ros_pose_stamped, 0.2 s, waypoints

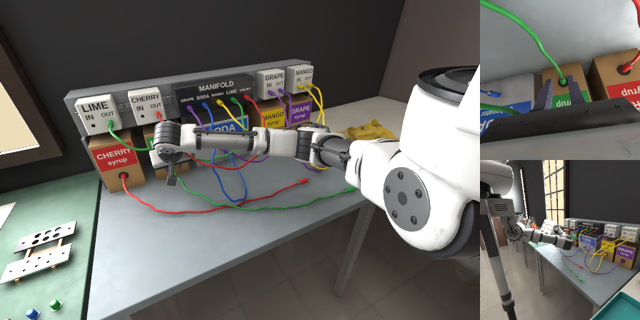R 844 212 94, 65 -1 -76, 2 100 0, 28. Base. Camera 184 253 499, 77 -34 -54, -43 -90 -5
pose: {position: {x: 0.8438, y: 0.2119, z: 0.0945}, orientation: {x: 0.009, y: 0.939, z: -0.003, w: 0.343}}
gripper: {position: 0.0284}
base: {forward: 0.0000, left: 0.0000, turn_left: 0.000}

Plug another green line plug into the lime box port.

pose: {position: {x: 0.7794, y: 0.2109, z: 0.0975}, orientation: {x: 0.012, y: 0.941, z: -0.005, w: 0.339}}
base: {forward: 0.0003, left: 0.0001, turn_left: 0.000}
